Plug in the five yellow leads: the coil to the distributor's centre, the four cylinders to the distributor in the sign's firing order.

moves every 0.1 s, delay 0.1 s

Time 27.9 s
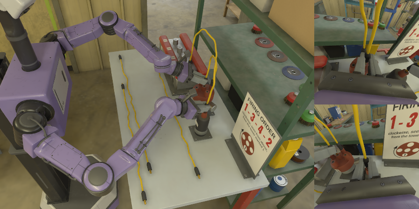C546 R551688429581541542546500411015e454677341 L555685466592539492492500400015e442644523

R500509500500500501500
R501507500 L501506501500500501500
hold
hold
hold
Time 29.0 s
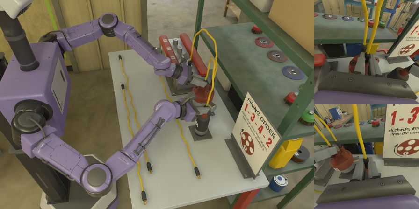C546 R550690428582539542546500411015e454679341 L555688466592538492491500400015e443647523

R504524501 L504523501
R504524501
L504521501
R504520501
hold
hold
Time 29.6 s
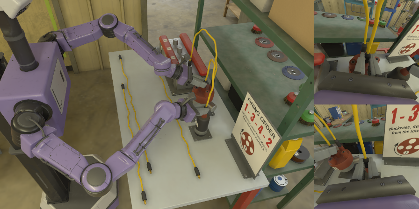C546 R550692428581540542546500411015e454679341 L555689466592539491491499400015e443648522

R503513501499500504500e500503501 L502513501501500503500
R502507500499500503500e499503500 L501507501501500502500
R501501500499500501500e499501499 L500501501501500500500
R500497500500500500500 L500497501500500499500
R500496500500500499500 L500496501
hold
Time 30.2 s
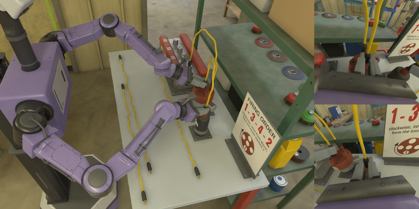C546 R550692428581541542546500411015e454680341 L555689466592539491491500400015e443647523

R500495500
hold
hold
R500495500500500499512 L499496501500499499512
hold
hold
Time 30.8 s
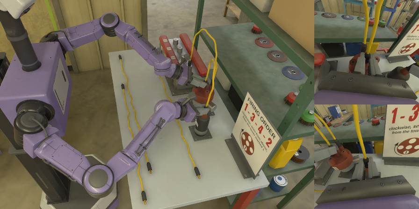C546 R550692428581541542546500411015e454679340 L555689466591539491491500400015e442647524

hold
R495500497 L493500500
R485498492 L481497501
R475497486498499501500 L468494503503502502500
R468498481493495503500 L458493503507506507500
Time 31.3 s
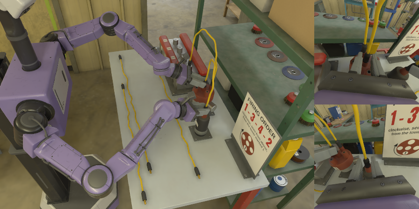C546 R549690428581540542546500411027e453679339 L553688467592539492492500400027e442646525

R465501478487491506500 L455496504510509511500
R467505476483488508500 L455501505513511515500
R468509475481487509503 L456507507514512517503
R469510474480487510500 L456510509514513517500
R469511473480486510500 L456513511514513517500
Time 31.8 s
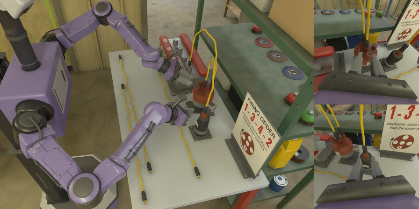C546 R537691419574552543555489417028e447672329 L537687468585552488480510402029e434636533

R469512472480486511500 L455515512515513517500
R471513471480486511500 L456516513515513518500
R471514471480486511500 L456516513515513518500
R472514470480486510500e489491490 L457516514514513518500
R472515469480486510500e490492491 L456516514514513518500
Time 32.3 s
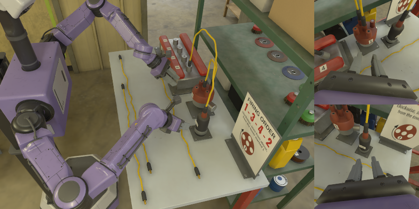C546 R526695408559571538571477433030e441666323 L520692473569571487461522411030e427628538

R472514469480486510503e491494493 L456517515515513517503
R472514469479486510500 L456516515515513517500
R473514469479486510500 L456516515515513517500
R473514468479486510500 L456516515515513518500
R474513468480487510500 L456515516514513518503
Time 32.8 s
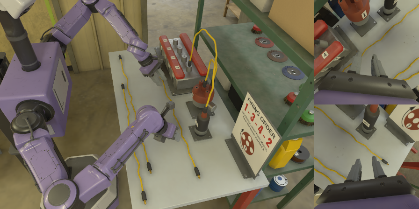C546 R515701396543587526584471455033e437663319 L503699478549587493441527424030e422625541

R474513468480487511500 L456515516514513518500
R473513468480487511500 L456514516514512518500
R473513468480487510500 L456514516515512517500
R474512467480487510500 L456514517515512517500
R474512467480486510500 L456514517515513517500
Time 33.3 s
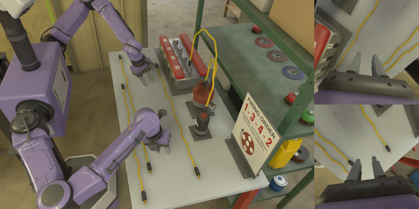C546 R505706384528596507594474478033e434660317 L486704484528596504424525440033e419621541

R474511467479486510500 L457513517515513518500
R474512467479486510500 L457513518515513518500
R475512467479487510500 L458514518515513517500
R476512467480487510500 L458514518515512517500
R476513467480487510500 L458514518515512517500
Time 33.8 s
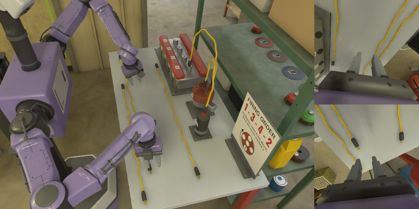C546 R495711371516597484599484503033e431659315 L470710491508598520410516459033e419618538

R477514467480487510500 L459515519515512517500
R480515470482489508500 L464516518512511515500
R485517475487492506500 L472519517509508511500
R491515482 L481517513
R495511489 L489512508503502503500
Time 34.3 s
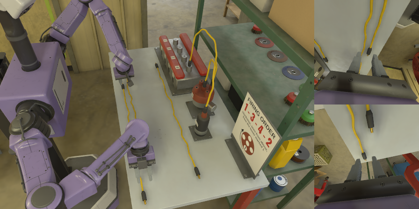C546 R487716358510592463598498521033e429658314 L455716498492593537403502475033e420616534

hold
L498502501
hold
hold
hold
R500509496500500500496 L498509504500500500491
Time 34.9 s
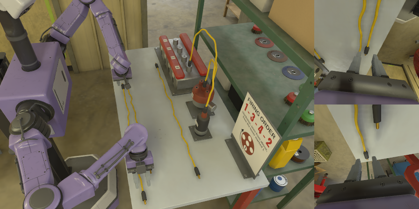C546 R485719356509591461597500523033e427659313 L452719500491591540403500477033e421617533

R501519492 L497519508500501500500
R501528488 L495528512
R502531487 L496531514e508512503
R501527488 L496528512e508511502
R501521490 L497522510e506509501
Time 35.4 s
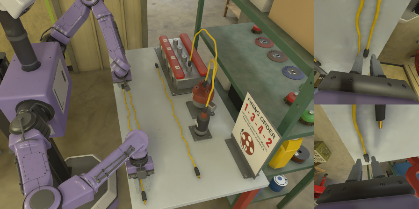C546 R486726353509591461597500522029e426661312 L451726503491591540403500477024e423620534

R501513494 L498513506
hold
R500503499
R500501500500500500471 L500501500500500501476
hold
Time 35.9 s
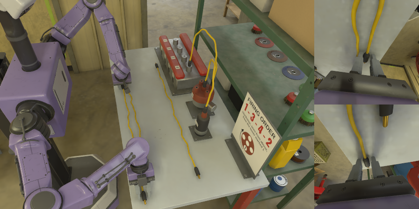C546 R486732350509591461597500522029e426662312 L450732505491591540403500478024e425622535

hold
hold
hold
hold
R503488501502501499500 L503488501498499497500
R506474502505503498500 L506475502496497495500
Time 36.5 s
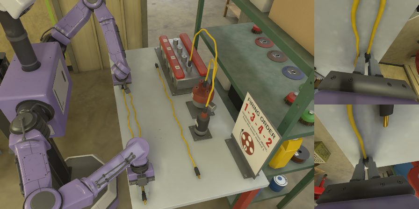C546 R486732350509591461597500522015e426662312 L450732505490591540403499478015e425622534

R510459504510506496500 L511459503493493491500
R512449507514509494500 L513450504491489487500
R515445509517511493500 L516445504489487484500
R518444511518512492500 L519445505488486483500
R520447512519512491500 L522448505488486483500
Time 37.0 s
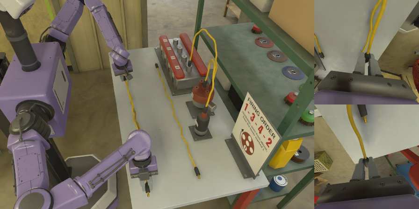C546 R491715352512596474599491512015e422660311 L455715506501596529407511466015e412617543

R522450514519512491500 L524451505488485483500
R523454517520512491500 L525454506488485482500
R523458521520512492500 L526457507488485482500
R524460526520512492500 L527461508488486482500e474518523
R525462530520512491500 L529463509488486482500e481526525
